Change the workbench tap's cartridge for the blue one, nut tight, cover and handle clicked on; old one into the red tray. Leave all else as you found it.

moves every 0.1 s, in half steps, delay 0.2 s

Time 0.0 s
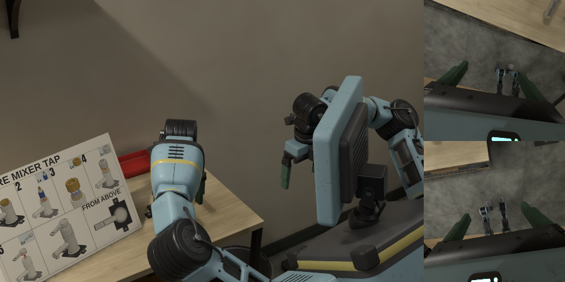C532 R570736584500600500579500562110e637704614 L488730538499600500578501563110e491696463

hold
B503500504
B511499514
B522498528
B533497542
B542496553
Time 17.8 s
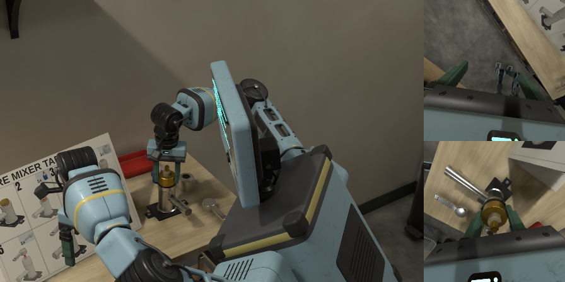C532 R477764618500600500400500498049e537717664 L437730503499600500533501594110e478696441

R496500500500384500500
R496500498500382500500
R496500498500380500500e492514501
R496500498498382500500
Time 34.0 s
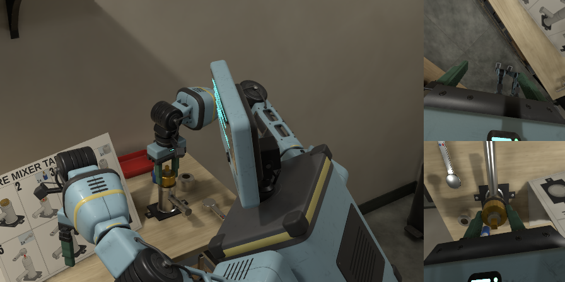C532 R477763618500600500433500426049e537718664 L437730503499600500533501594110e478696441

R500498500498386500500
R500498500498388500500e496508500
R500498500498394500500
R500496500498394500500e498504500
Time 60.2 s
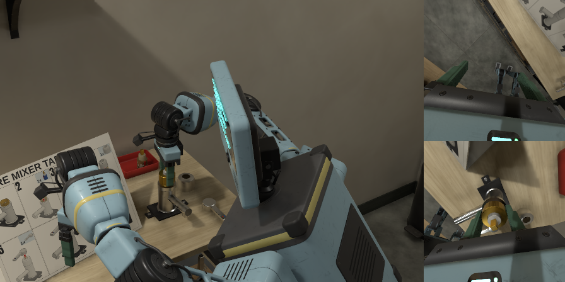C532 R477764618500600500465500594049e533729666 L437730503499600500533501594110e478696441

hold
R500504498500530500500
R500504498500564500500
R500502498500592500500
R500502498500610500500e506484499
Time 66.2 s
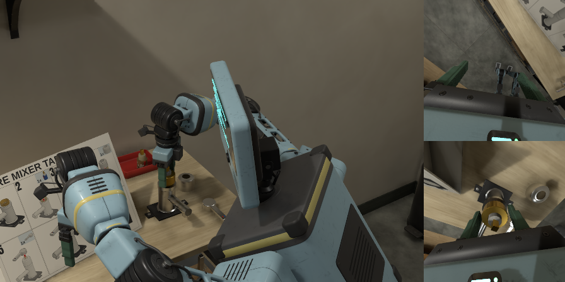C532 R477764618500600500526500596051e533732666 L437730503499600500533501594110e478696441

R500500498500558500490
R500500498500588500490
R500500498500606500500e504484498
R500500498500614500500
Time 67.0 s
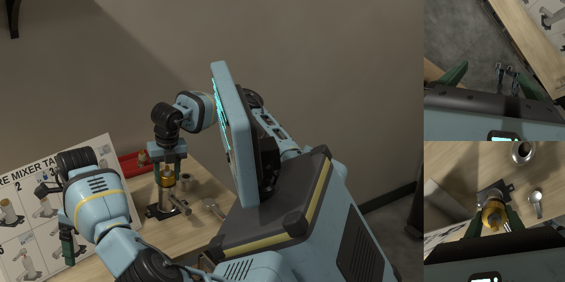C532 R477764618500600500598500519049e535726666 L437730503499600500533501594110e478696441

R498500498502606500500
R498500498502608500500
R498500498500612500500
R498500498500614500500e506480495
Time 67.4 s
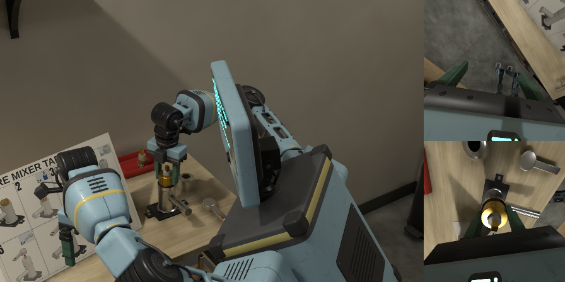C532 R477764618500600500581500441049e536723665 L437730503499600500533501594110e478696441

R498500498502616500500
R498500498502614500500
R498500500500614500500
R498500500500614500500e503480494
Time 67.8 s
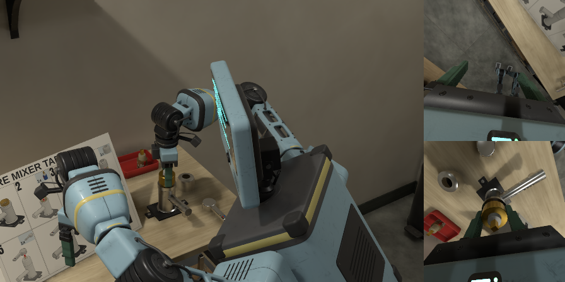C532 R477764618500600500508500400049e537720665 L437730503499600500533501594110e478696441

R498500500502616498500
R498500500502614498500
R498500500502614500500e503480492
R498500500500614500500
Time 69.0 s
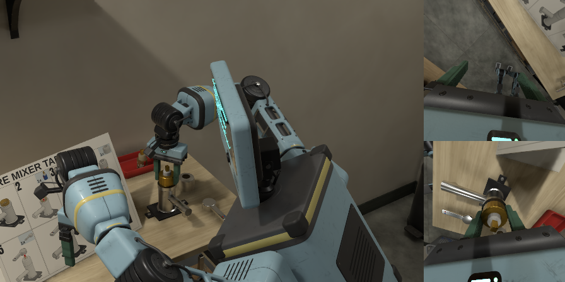C532 R477764618500600500407500536049e539714663 L437730503499600500533501594110e478696441

R498498500500408498500
R500498500500390498500
R502500500500384500500
R500500500500382500500e494518505
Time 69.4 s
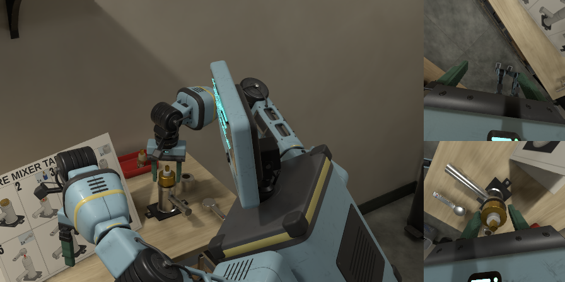C532 R476764618500600500400500492059e538716664 L437730503499600500533501594110e478696441

R500502500500382500500
R500500498500382500500
R500500500500382500500e496512502
R500500500500382500500
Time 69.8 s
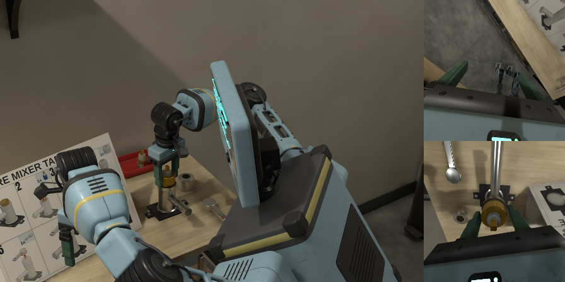C532 R477764618500600500443500418059e537720665 L437730503499600500533501594110e478696441

R500500500500382500500
R500502500500382498500
R500500500500384500500e496514502
R500500500498382500500
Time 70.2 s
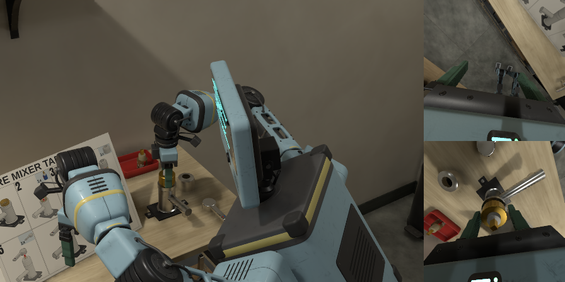C532 R477764618500600500519500402059e535724665 L437730503499600500533501594110e478696441

R500500500500382500500e494514501
R500502500500382500500
R500500498500382500500e496510500
R500500500500384500500
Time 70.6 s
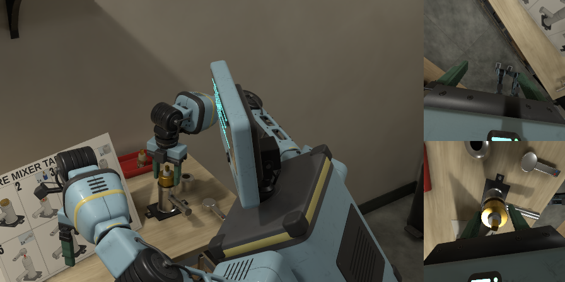C532 R477764618500600500588500453059e534727666 L437730503499600500533501594110e478696441

R500498500500384500500
R500500500500382500500e496512500
R500502500500382500500
R500500500500386498500
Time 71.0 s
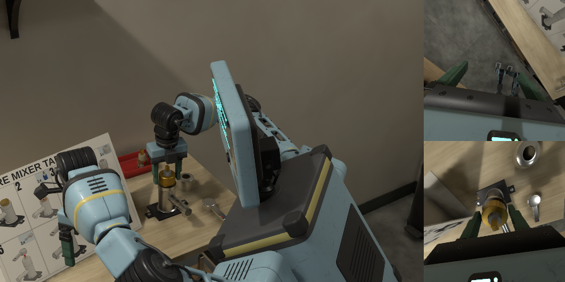C532 R477764618500600500592500539059e533730666 L437730503499600500533501594110e478696441

R500500500500398498460e496506498
R500500500500436500460
R500500498500480500460e506488501
R500500498500524500490e510476501
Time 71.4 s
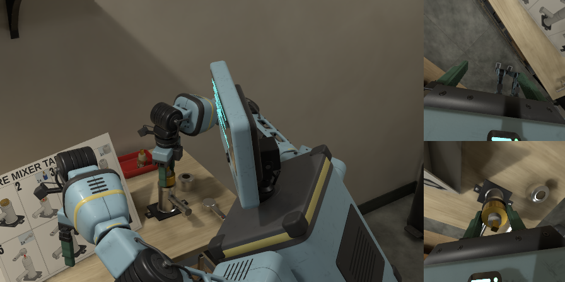C532 R477764619500600500526500596049e532732666 L437730503499600500533501594110e478696441

R500500498500558500490
R500500498500586500490
R500500498500606500500
R500500498500614500500e504484498
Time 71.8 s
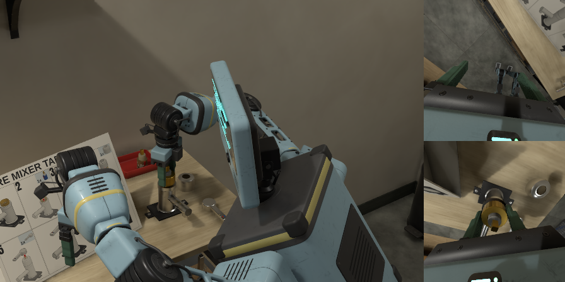C532 R477764619500600500549500587049e533729666 L437730503499600500533501594110e478696441

R500500498502616500500
R500500498502616500500
R500500498502616500500e504484498
R500500498500614500500
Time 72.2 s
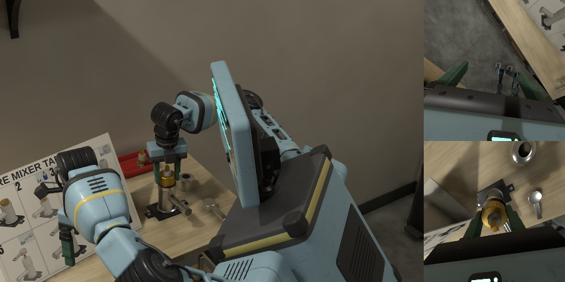C532 R477764619500600500598500520049e534727666 L437730503499600500533501594110e478696441

R498500498500612500500e506482497
R498500498500610500500
R498500498500606500500
R498500498500610500500
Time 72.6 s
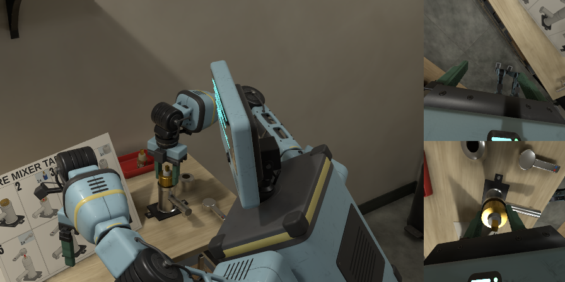C532 R477764619500600500585500447049e536724665 L437730503499600500533501594110e478696441

R498500498500614500500
R498500498500614500500
R498500498500614500500e506480495
R498500500500616498500
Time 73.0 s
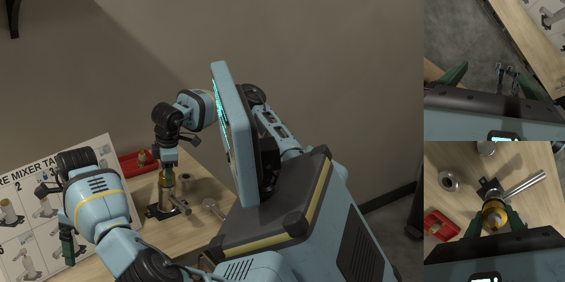C532 R477764618500600500508500400049e536721665 L437730503499600500533501594110e478696441

R498500500500616498500
R498500500502616500500
R498500500502614500500e505478493
R498500500502614500500
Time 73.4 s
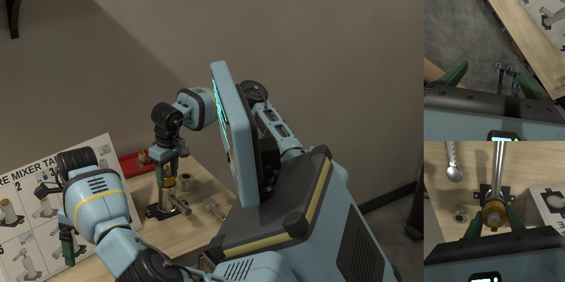C532 R477764618500600500429500430049e537718664 L437730502499600500533501594110e478696441

R498500500502612500500
R498500500502600500500e498498498
R498500500500580498500e494512503
R498500500500548500500
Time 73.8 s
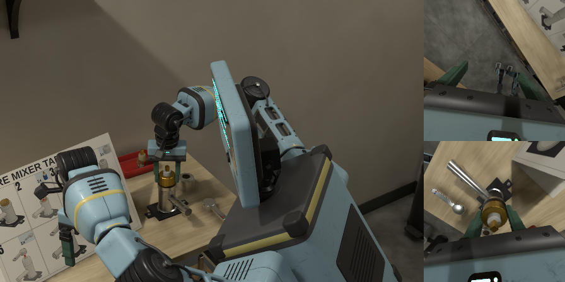C532 R477764618500600500400500506049e539714663 L437730503499600500533501594110e478696441

R500500500500520500500
hold
hold
R498500500500464500510
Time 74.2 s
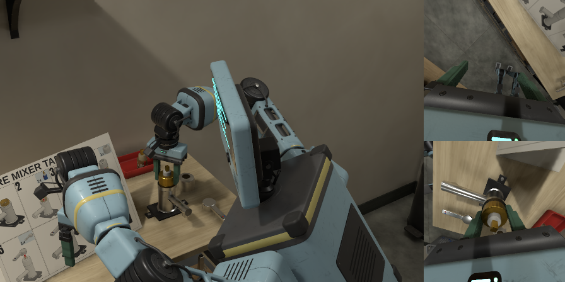C532 R477764618500600500407500536049e538716664 L437730503499600500533501594110e478696441

R498502500500426498500
R500502500500402498500
R500500500500390500500
R500500500500384500500
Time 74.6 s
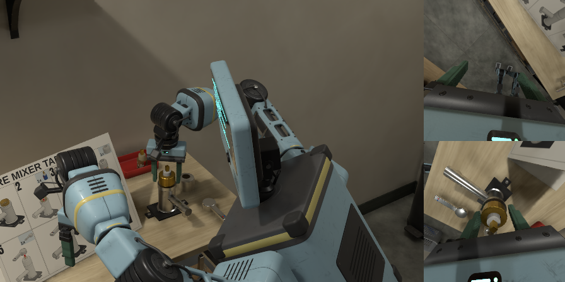C532 R476765618501600500400501500059e537717664 L437730503499600500533501594110e478696441

R500500500500382500500e496516504
R500500500498382500500
R500500500498382500500e494512501
R500500500500384500500
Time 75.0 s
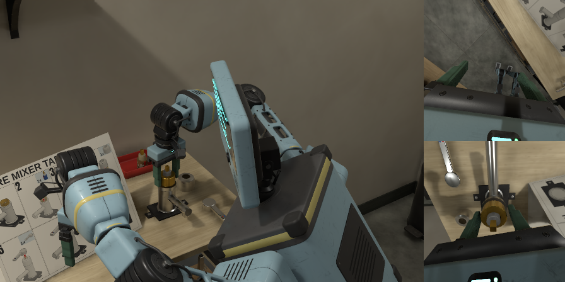C532 R476764618500600500436500423059e536721665 L437730503499600500533501594110e478696441

R500500500500382500500
R500500500500382500500
R500500500498384500500e496510500
R500502500500384500500
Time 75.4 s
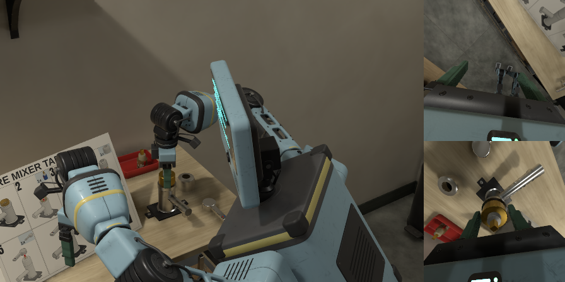C532 R477764618500600500521500402059e535725665 L437730503499600500533501594110e478696441

R500500500500382500500
R500500498500382500500
R500500500498382500500e496512500
R500500500498382500500
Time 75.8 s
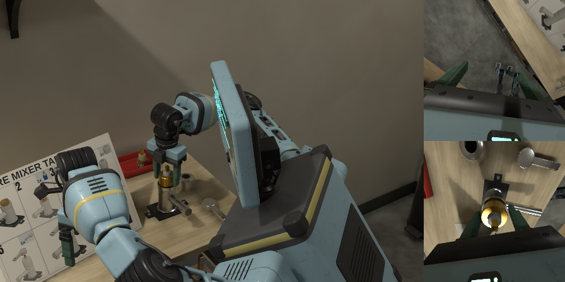C532 R477764618500600500589500454059e534728666 L437730503499600500533501594110e478696441

R500500500500384500500
R500500500500382500500e496512500
R500500500500382500500
R500500500500382500500
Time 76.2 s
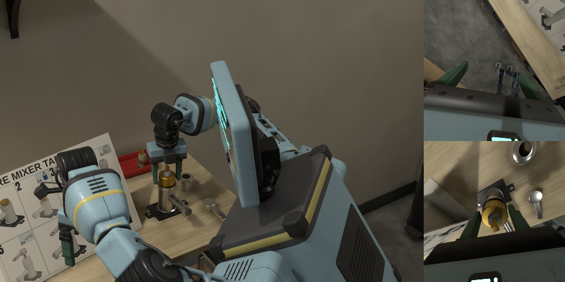C532 R477764618500600500591500541059e533731666 L437730503499600500533501594110e478696441

R500502500500386500500e500502500
R500500500500398500500e508474499
R500498500500416500460e510468499
R500500500500448500460
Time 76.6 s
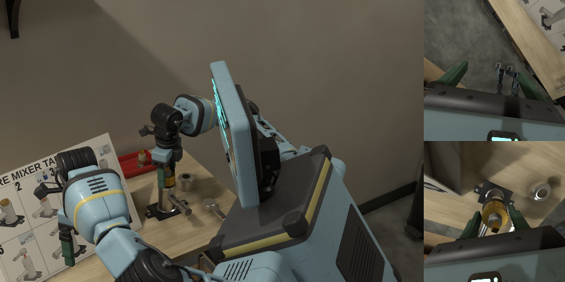C532 R476765618500600500536500593059e532733666 L437730503499600500533501594110e478696441

R500502500500480500460
R500500498500494500490
R500500498500498500490
R500500498500500500490
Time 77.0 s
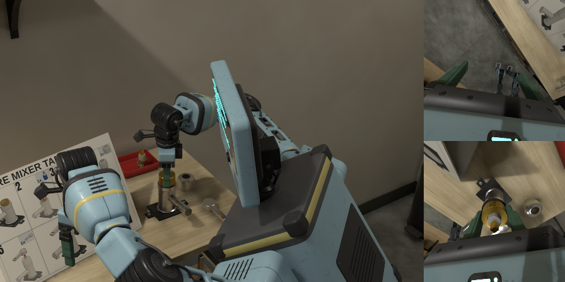C532 R477764618500600500495500600049e533730666 L437730503499600500533501594110e478696441

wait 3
R500500498500530500500
R500500498500562500500e506490501
R500502498500586500500
R500502498500602500500
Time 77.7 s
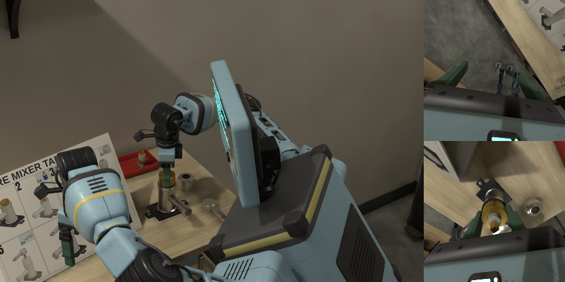C532 R477764619500600500503500600049e533729666 L437730503499600500533501594110e478696441

R500502498500610500500e504484498
R500502498500612500500
R500502498500612500500
R500502498500612500500e506482497
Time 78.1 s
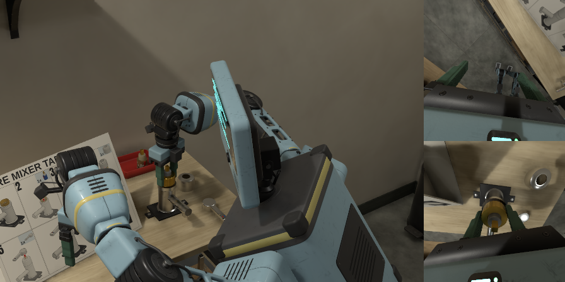C532 R477764619500600500568500573049e534727666 L437730503499600500533501594110e478696441

R500502498500614500500
R500502498500612500500
R498502498500612500500
R498502498502612500500e504482496
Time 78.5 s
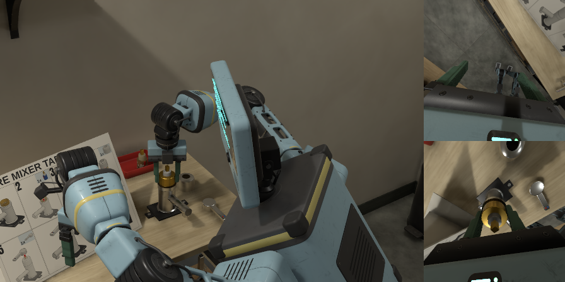C532 R477765619500600500600500498049e536723665 L437730503499600500533501594110e478696441

R498502498502612500500
R498502498500612500500
R498502498500612500500e506480495
R498502498500612500500
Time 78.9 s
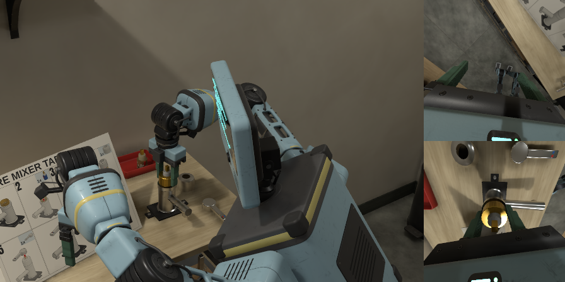C532 R477765619500600500565500424049e537720665 L437730503499600500533501594110e478696441

R498502498500612500500
R498502500500612500500e503480492
R498502500500612500500
R498502500500614500500
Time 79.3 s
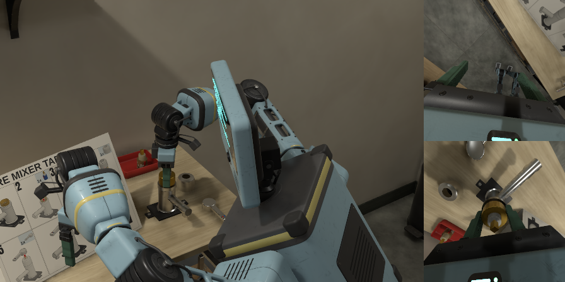C532 R477765618500600500488500401049e538717664 L437730503499600500533501594110e478696441

R498502500500612500500
R498502500502612500500e505474489
R498502500502612500500
R498502500502610500500
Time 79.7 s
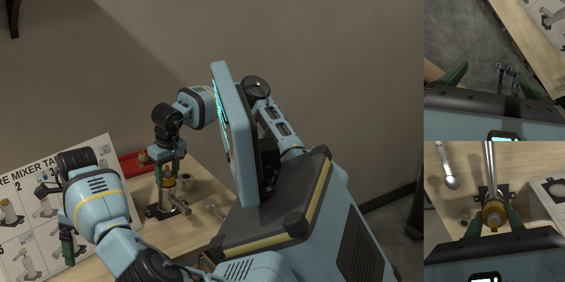C532 R477765618500600500424500435049e539713663 L437730502499600500533501594110e478696441

R498502500500592500500e498504500
R498502500500572500500e491526509
R500502500500542498500
hold
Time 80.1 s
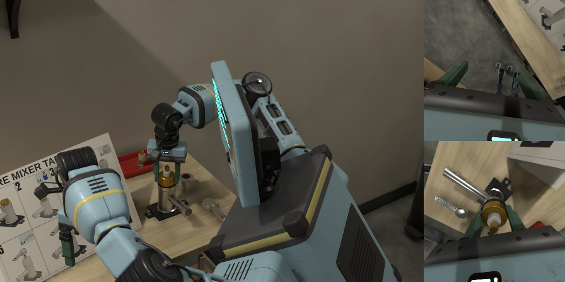C532 R477765618500600500402500518049e540710662 L437730502499600500533501594110e478696441

hold
R500500500500504500519
Re496506500
hold
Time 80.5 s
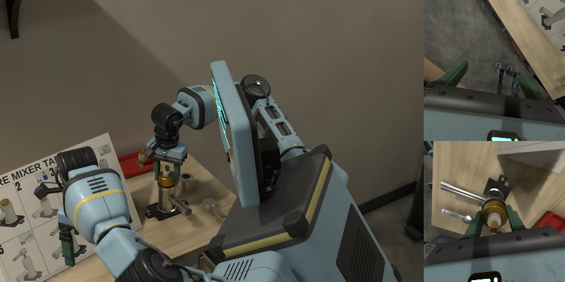C532 R477765618500600500406500534049e539713663 L437730503499600500533501594110e478696441

hold
hold
hold
R498472500500500500508
R498442500
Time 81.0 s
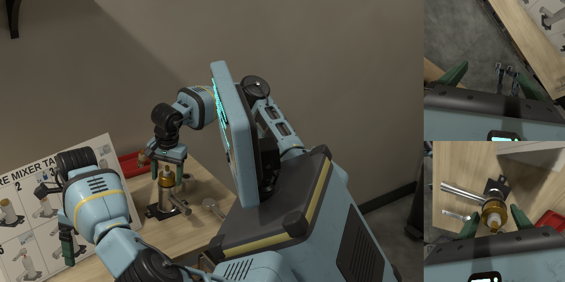C532 R477765618500600500407500536068e539713663 L437730503499600500533501594110e478696441

R500424500500498500500
R503424506500492500500
R511454523500470500500
R519490542500444498500
